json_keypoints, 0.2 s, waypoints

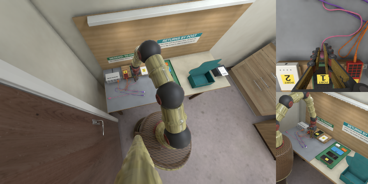R 571 299 51, -1 0 -100, -37 93 0, 10. Base. Camera 35 204 1054, 35 5 -93, 14 -99 0
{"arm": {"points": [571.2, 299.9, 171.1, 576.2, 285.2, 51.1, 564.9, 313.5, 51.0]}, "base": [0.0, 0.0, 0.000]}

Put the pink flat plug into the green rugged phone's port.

{"arm": {"points": [574.1, 302.8, 172.6, 577.2, 293.0, 52.6, 569.7, 311.6, 52.6]}, "base": [0.2, 0.1, 0.000]}
